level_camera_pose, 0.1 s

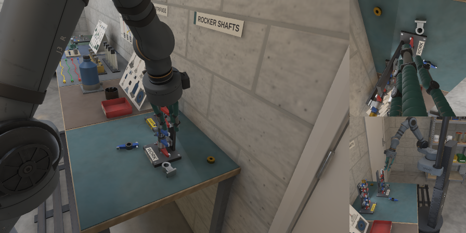R 1 384 592, 15 93 32, -20 35 -92, 30. Base. Camera 608, 2 51 86, 100 -3 0
R500596398515593532480535408030 B500500500

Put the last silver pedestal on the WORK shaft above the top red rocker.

R500604397511595530450531419030
